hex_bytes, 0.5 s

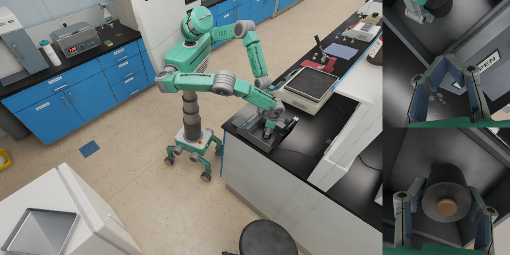R 411 978 793, 0 100 0, -45 0 -89, 54. L 389 928 894, 8 94 -34, -98 0 -22, 0. Base. Camera 1041, -5 75 66, 100 7 0

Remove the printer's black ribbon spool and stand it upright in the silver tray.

7EF82329A80280881C9F1800800800800800800FFF800800800
